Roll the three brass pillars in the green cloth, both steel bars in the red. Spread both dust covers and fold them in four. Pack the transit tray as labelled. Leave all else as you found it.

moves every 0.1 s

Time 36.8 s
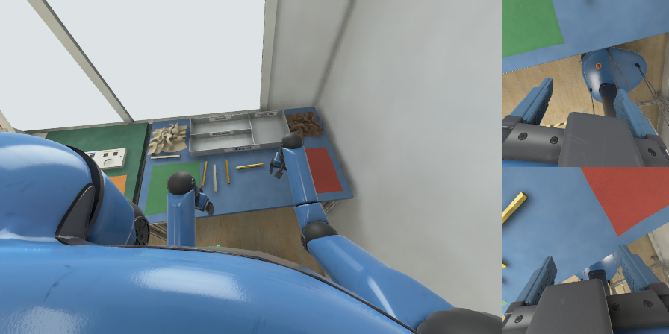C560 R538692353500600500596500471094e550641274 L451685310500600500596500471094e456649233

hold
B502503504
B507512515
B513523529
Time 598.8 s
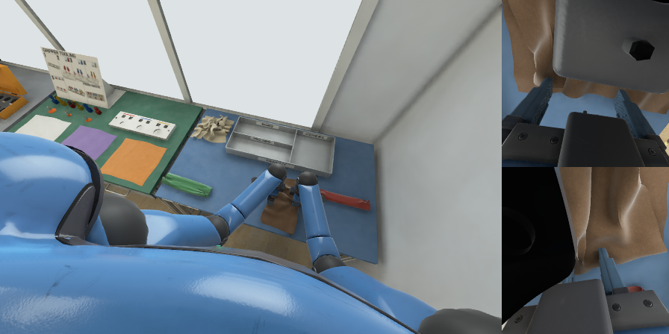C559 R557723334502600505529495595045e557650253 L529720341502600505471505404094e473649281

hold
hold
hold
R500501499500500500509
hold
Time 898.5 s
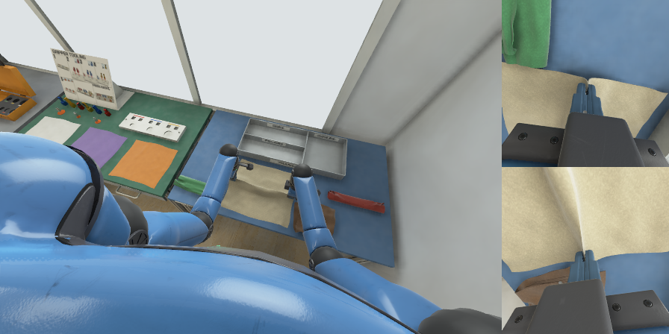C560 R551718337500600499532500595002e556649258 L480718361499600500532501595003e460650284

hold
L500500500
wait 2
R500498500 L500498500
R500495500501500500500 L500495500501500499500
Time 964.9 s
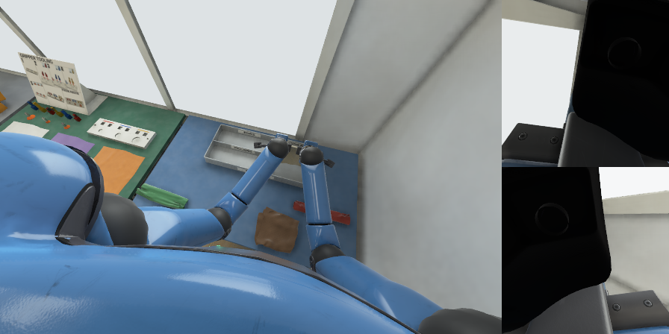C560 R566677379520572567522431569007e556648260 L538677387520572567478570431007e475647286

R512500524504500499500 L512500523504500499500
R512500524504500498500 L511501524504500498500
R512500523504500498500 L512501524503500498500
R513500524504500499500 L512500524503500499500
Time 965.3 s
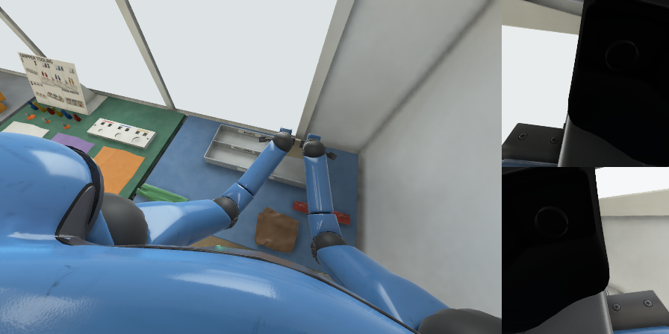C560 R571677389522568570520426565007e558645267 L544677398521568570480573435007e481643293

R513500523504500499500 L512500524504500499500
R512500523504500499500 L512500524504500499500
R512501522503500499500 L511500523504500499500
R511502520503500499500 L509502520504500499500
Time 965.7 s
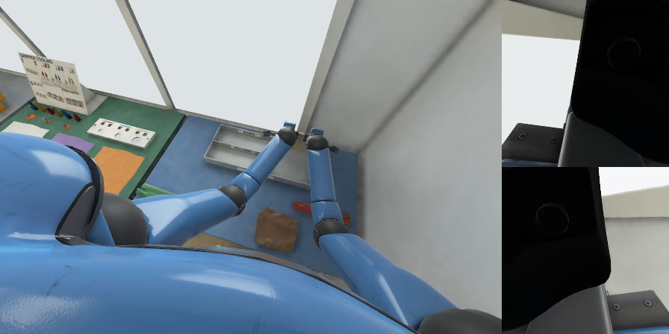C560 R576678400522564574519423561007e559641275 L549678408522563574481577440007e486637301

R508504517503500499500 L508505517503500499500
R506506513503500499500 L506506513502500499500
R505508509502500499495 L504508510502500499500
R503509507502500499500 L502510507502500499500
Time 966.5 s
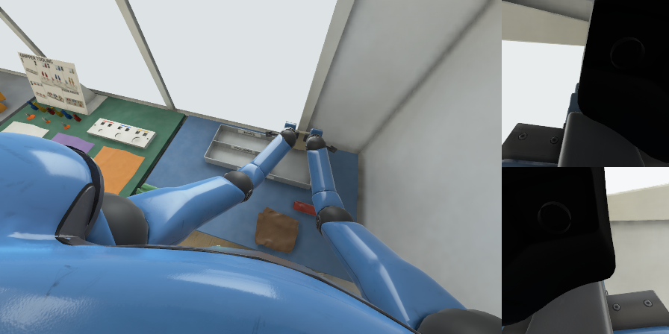C560 R580686407523559578518419556006e561635283 L552685416524559578483581444007e491630309

R501507503 L501508503
R501505503501500500500 L500506502
R501504502 L500504502
R500503501 L500503501
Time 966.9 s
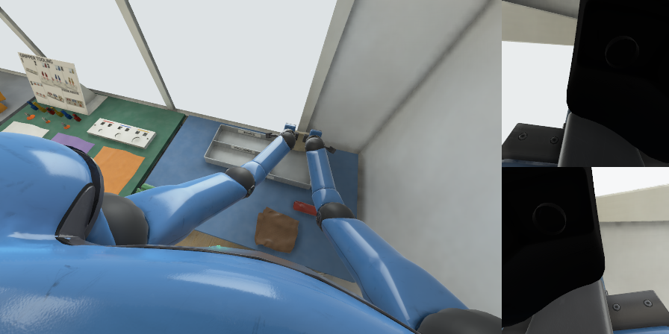C560 R580688409523558578517419555006e561634285 L552688417524558578483581445007e493627311

R500502500 L500501501
L500500500
hold
hold
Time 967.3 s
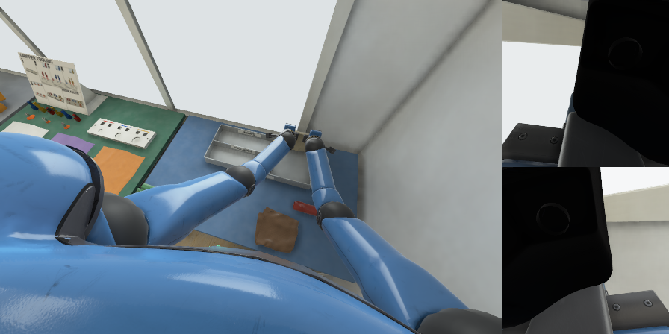C560 R580689409523558578517418555006e561633286 L552688417524558578483582445007e493627312

hold
hold
L499499499
L498499499
hold
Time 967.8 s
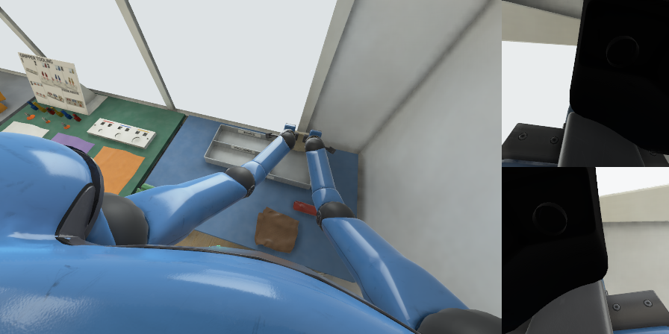C560 R580689409523558578517418555006e561633286 L552688417524558578483581445007e493627311

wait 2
R500499500
hold
R499500499 L499500500
R498500498 L498500499
R497500498 L497501498
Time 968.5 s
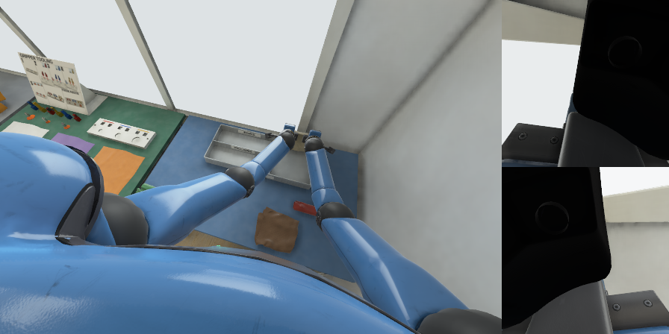C560 R579689408523558578517419555006e561634285 L552688417524558578483581445007e492628311

R497501498 L496501498
R496502497 L495501497
R495502495 L495501495
R495501493 L495502493
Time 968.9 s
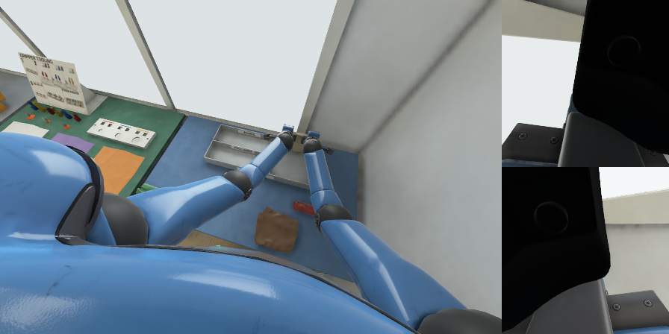C560 R578690407523558578517418555006e560635284 L550689416524558578483581445007e490630309

R495502490499500500500 L495503490499500500500
R495502489498500500500 L495502489
R496502488498500501500 L495502488498500501500
R496502487498500501500 L496502487498500501500
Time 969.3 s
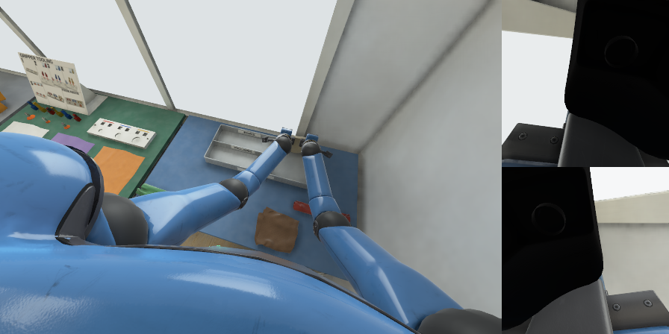C560 R575690403523560577518420557006e559638280 L548690411523560577482580443007e487635304

R496503487 L496503487498500500500
R496503487498501500500 L495504487498500501500
R496504486498501501500 L496503487498500501500
R496504486498500501500 L496504486497500501500
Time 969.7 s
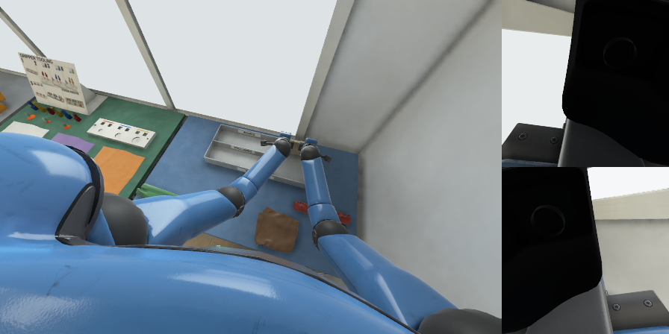C560 R574692397523562575519422559006e558641274 L546692405523562575481578441007e485639299

R496504486497500501500 L496505485497500501500
R496506485497500501500 L495505485498500501500
R496507485497500500500 L495506485497500501500
R495508485497500500500 L495507486497500500500
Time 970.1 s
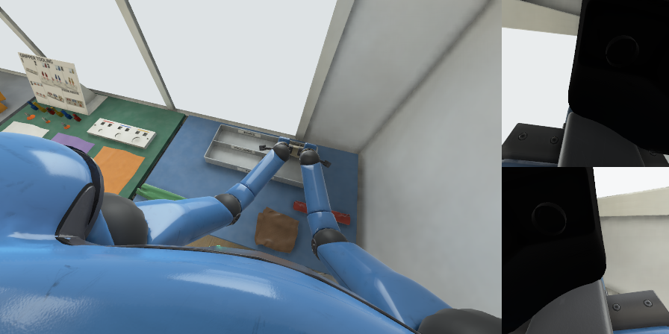C560 R572695390522566572520425563006e558644269 L544694399522566572480575437007e482642295

R495508486497500501500 L495509486497500501500
R496510486497500501500 L495510486497500501500
R496510486497500501500 L496511486496500501500
R496512486496500501500 L496512486496500501500
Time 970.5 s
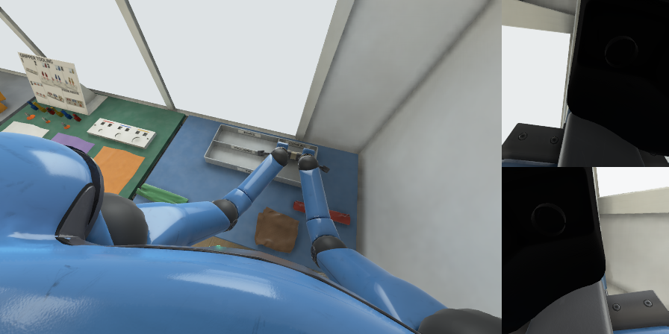C560 R570699384521569569521428566006e557646265 L542699392521570568479572433007e480644291

R496513487496500501500 L496512487497500501500
R496513488496500501500 L496513488497500501500
R497514489496500501500 L496513489496500501500
R497514490497500501500 L497514490496500501500
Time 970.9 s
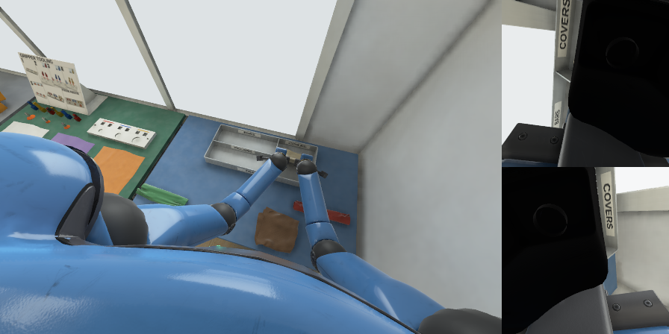C560 R568705379520574565522432570006e557647262 L540705387520574565478568430007e478645289

R497514490497500501500 L497515490497500501500
R497514491497500501500 L497515491497500501500
R497514492497500501500 L497514492497500501500
R498514493497500501500 L498513493497500501500
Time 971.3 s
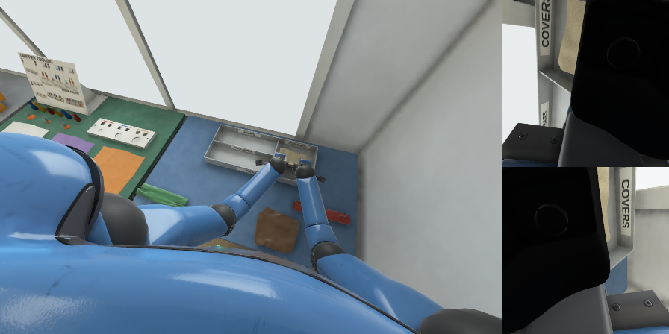C560 R567711375519577561523436573006e557648261 L539711383519577561477564427007e478646288

R498513494497500501500 L498513493497500501500
R499512494497500501500 L498512495497500501500
R499511495497500501500 L498511496497500501500
R499510496497500501500 L499510496497500501500
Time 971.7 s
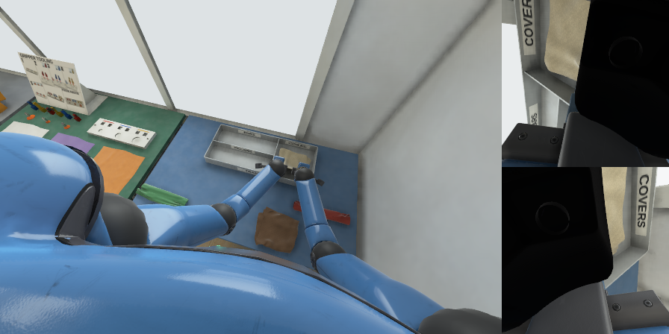C560 R566717372518580558524440576006e557647262 L538717381517580558476560424007e479645289

R499508498497500501500 L499509497
R499507498 L499507498498500500500
R500505498499500500500 L499504499
R500504498499500500500 L500503499499500501500
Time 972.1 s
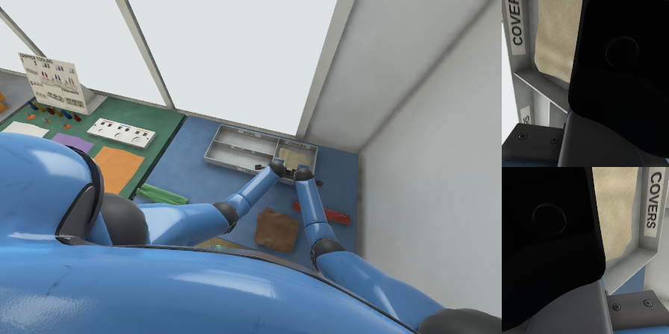C560 R566720372517581556524442578006e557647263 L538720380517582555476558422007e479645290

hold
hold
hold
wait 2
R500500500499500501510 L500500501500500500505
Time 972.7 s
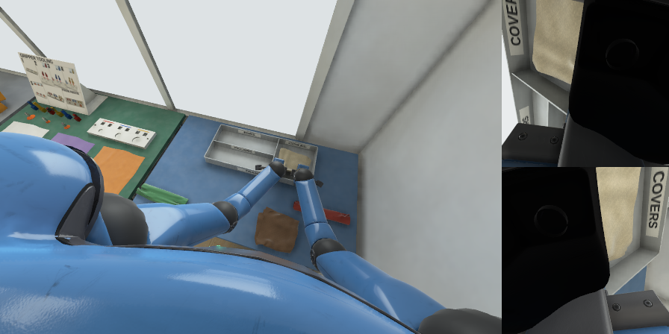C559 R566720371517582555524442578006e557647263 L538720380516582555476557422007e480644290

R500500501499500501503
R501500502500500500509 L500499502500500500509
R501499503 L501499502
R501498502500500500516 L501498503500500500506
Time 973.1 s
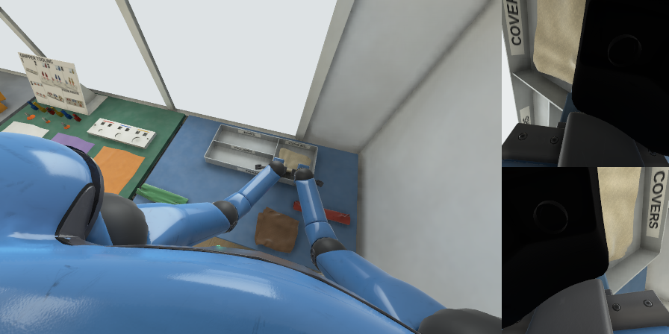C560 R566720372516582555524443578017e557646264 L538720380516582555476557422016e480644291

R501498502 L501498502
R500498502500500500506 L500498501499500500507
R500498501498500500500 L500499500498500500500
R499499498495500501505 L500499498496500501505
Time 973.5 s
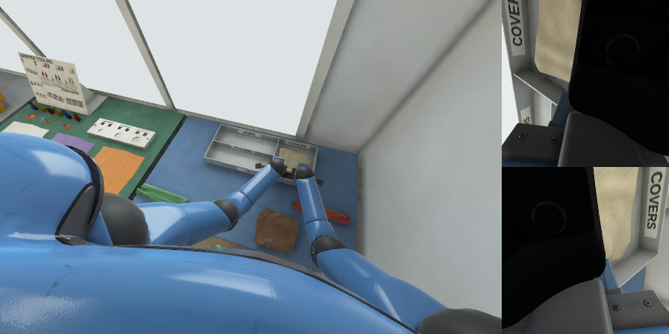C560 R566720373516583554524444579029e557646265 L538720381516583554476556421029e480644292

R499499494491500503500 L499499495491500503500
R498498492488500504500 L498498493488500504500
R498496493489500504500 L497496492489500504500
R498493493491500503500 L497492493491500503500
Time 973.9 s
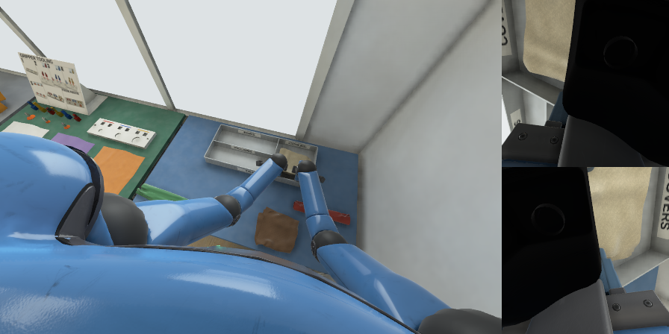C560 R565719370512591541527457586034e558644269 L538719378512590541473543414034e482642295

R498489494493500502500 L498489494493500502500
R498486495495500501500 L499487495495500501500
R498487495495500501500 L499487496495500501500
R498487495495500502500 L498487495495500502500
